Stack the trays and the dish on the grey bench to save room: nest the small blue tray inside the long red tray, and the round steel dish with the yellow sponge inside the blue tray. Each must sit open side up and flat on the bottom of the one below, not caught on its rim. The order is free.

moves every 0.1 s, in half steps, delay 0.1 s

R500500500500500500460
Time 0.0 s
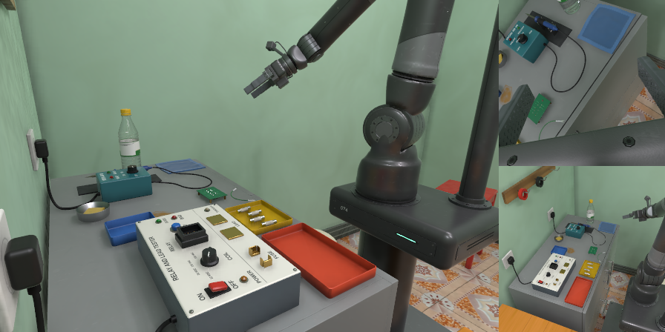C517 R501517505420559505519517597110e602429437

R493506488500498500460
R480514470501494502460
R464526447503488500500
R450536427503484500460
R442544415504480502460
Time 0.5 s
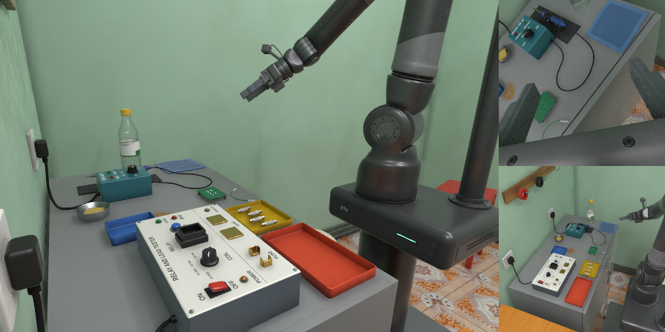C517 R496521498419559502513516598091e601428438

R440544409504480502460
R440546409504480502460
R439544411504480502460
R440546412504480502460
R440544409504480502468
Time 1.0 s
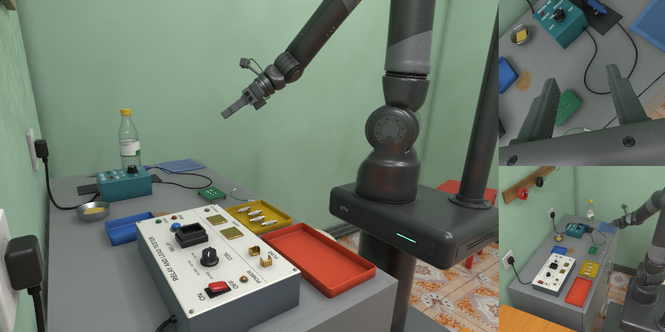C517 R480532475419558490496512599046e591428445

R440544409504478502500
R440544409504478502500
R441546411504480502500
R441546411504480502500
R440544412504480502500
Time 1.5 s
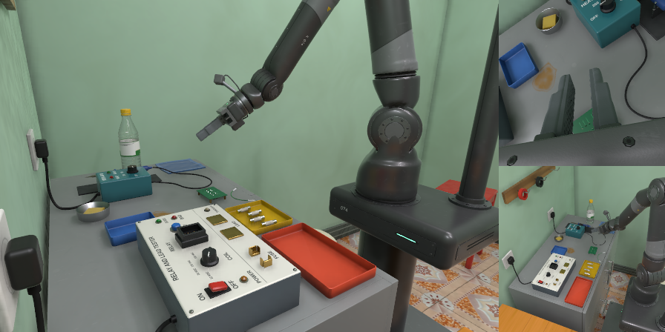C517 R465544453422558478479508597018e573430451

R441544411504480502500e415526514
R441546411504480502500
R441546411503480500500
R441544411504480502500
R443544412504480502500
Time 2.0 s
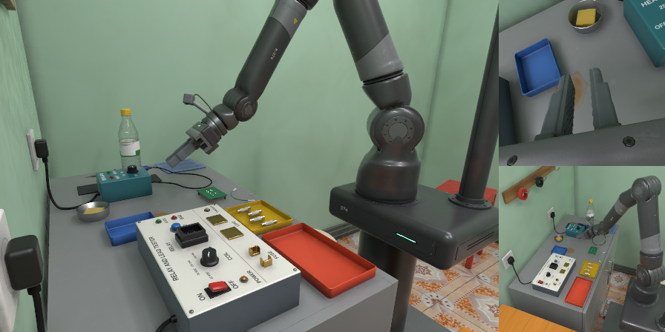C517 R450555430426558467462504592018e551437453

R443544412504480502500
R445542415504482502500
R454536429504484502500
R465528449503488500500
R479516468500492500500
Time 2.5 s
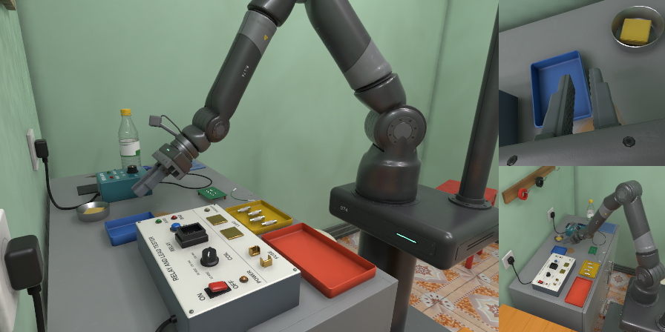C517 R436566410431559458448500585018e532447448

hold
hold
hold
hold
R494504499506500492500
R487510497512500483500e494506518
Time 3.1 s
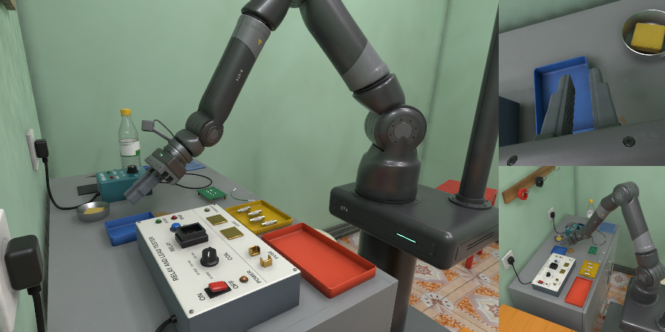C517 R434567408432559456446500584018e528449448

R481516495517500473500e485516544
R476518499520500471500
R473516499521500469500e459558623
R471510503521502469500e452576623
R476510502520500468500e449578586
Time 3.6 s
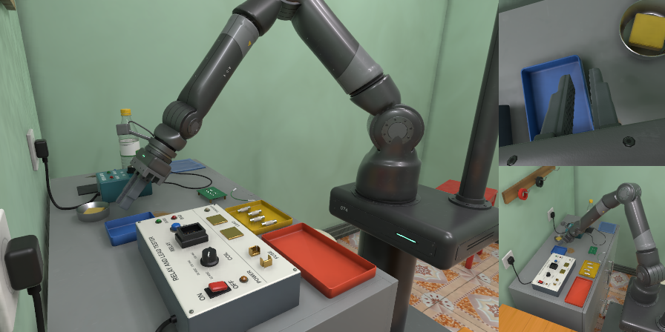C517 R430571407447577466446500584018e523456462

R477514498521498469500e449570535
R479530497520498471500
R481544493517500473500
R486548493512500483500
R493542495506500492500
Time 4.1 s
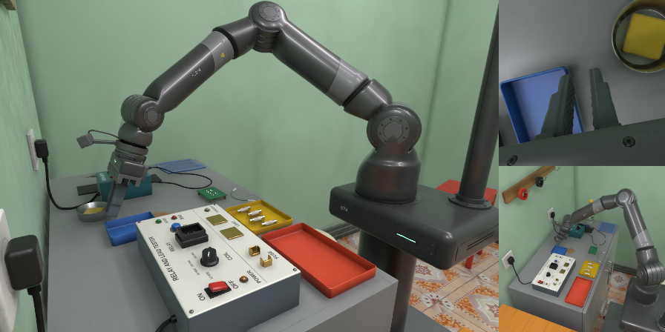C517 R424577407469593480446500584018e510473472

R498540501
R498536501
hold
hold
R502480499497500503500
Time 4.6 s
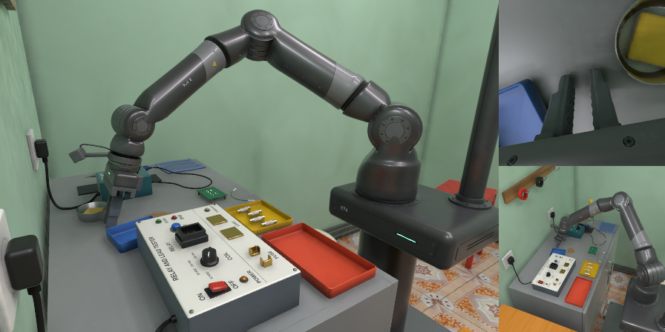C517 R423582406473595483446500584018e506477470

R503456497495498507500
R513438497489496515500
R523444496482492523500
R533458499477492529500
R534470497477490532500
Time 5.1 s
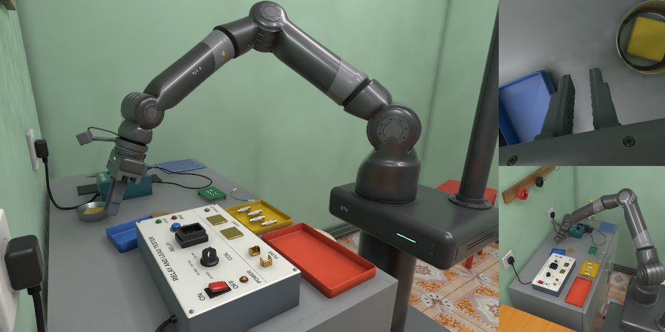C517 R425573406465591475443501582018e513470474

R535478495476490530500
R533482496476490530500
R536484493475490529500
R536482493476490528500
R526484497482492523500
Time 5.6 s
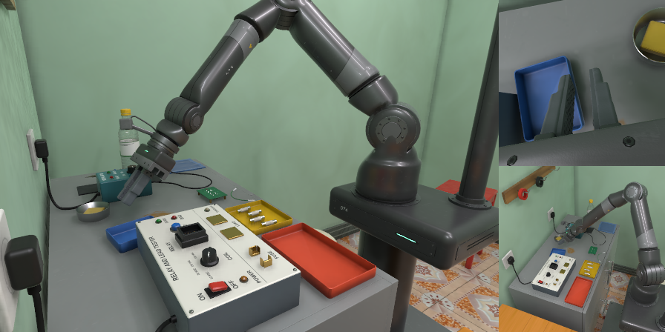C517 R434567405446571455436501577018e525456470

R517486499487496516500
R507492499494498508500
hold
hold
R500500500
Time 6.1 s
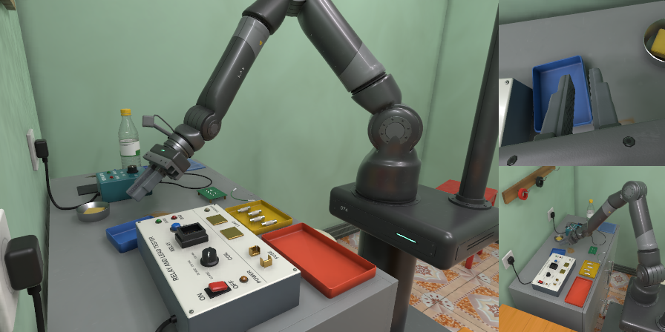C517 R438564404440560447434500575018e529451463

hold
R497510497
R494526492
R488546486
R486558483498502501500
R486558483
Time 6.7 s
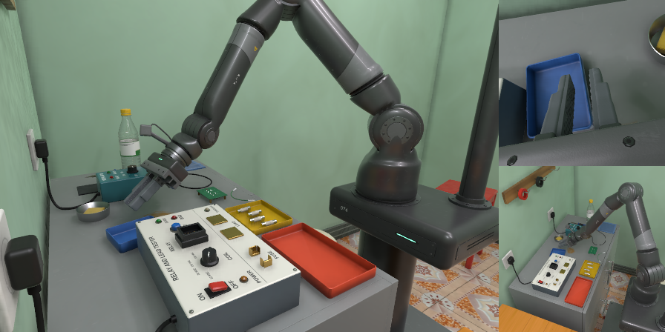C517 R436571403440560447434500575018e525454461

R490548488
R492530494e478522495
hold
R498502501
hold
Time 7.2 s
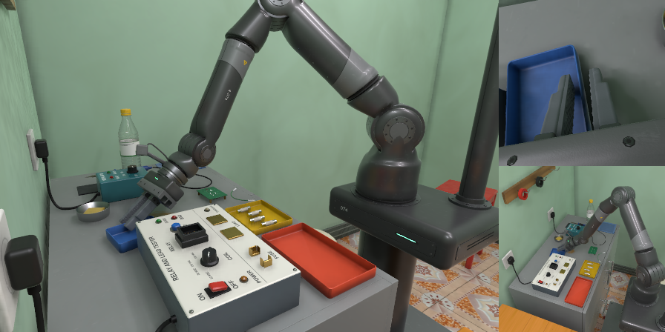C517 R434579400439559447434500575018e517460458

hold
R500500500502500499493
hold
R500498500500500500500
R500498500
R500500500500500500495
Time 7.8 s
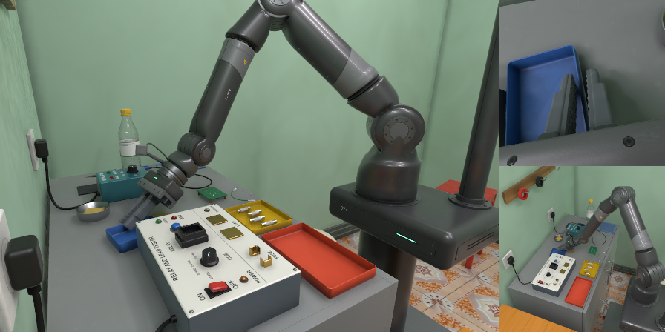C517 R434579400440559447434500575011e517460458

hold
R500500500500500500497
hold
hold
hold
R500486500500500500497
